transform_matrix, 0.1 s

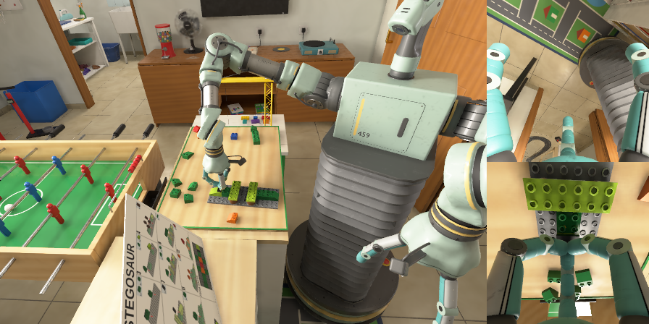R 352 -440 57, 0 0 -100, 100 -6 0, 0, tips 0 -8 133, 7 3 134, -6 3 135. L 530 137 261, 0 0 -100, 0 -100 0, 142, tips 0 82 147, 71 -41 147, -71 -41 147. Base. Camera 862 31 708, -64 -45 -62, -54 84 -5
right matrix: 0.060 0.998 -0.004 0.352 0.998 -0.060 -0.001 -0.440 -0.002 -0.004 -1.000 0.057; gripper: 0.000; thumb: 0.000 -0.008 0.133; index: 0.007 0.003 0.134; middle: -0.006 0.003 0.135
left matrix: 1.000 0.001 0.003 0.530 0.001 -1.000 0.002 0.137 0.003 -0.002 -1.000 0.261; gripper: 0.142; thumb: 0.000 0.082 0.147; index: 0.071 -0.041 0.147; middle: -0.071 -0.041 0.147
base: 0.000 0.000 0.000

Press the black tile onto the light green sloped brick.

right matrix: 0.060 0.998 -0.004 0.351 0.998 -0.060 -0.002 -0.440 -0.002 -0.004 -1.000 0.053; thumb: 0.000 -0.005 0.131; index: 0.001 0.000 0.130; middle: 0.000 0.000 0.131
